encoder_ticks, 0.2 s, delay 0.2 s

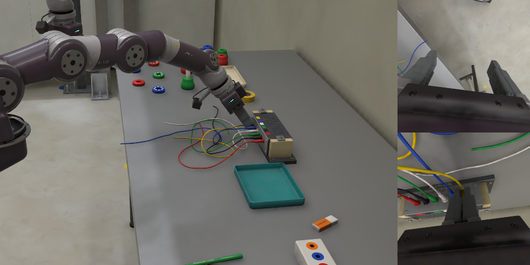R joints 18 81 4 31 -32 37 53, 693 -464 53, 38 -45 -81, 76 65 -1, 6. L joints -34 20 21 84 0 56 34, 410 -51 214, 0 0 -100, 0 100 0, 94. Torso joints 711. Camera -587 -1028 727, 77 44 -46, 51 -86 3
2249,2969,2091,2403,1685,2467,2650,6,1656,2272,2285,3003,2048,2681,2440,94,711

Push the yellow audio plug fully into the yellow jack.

2249,2972,2088,2400,1688,2469,2646,0,1656,2272,2285,3003,2048,2681,2440,94,711
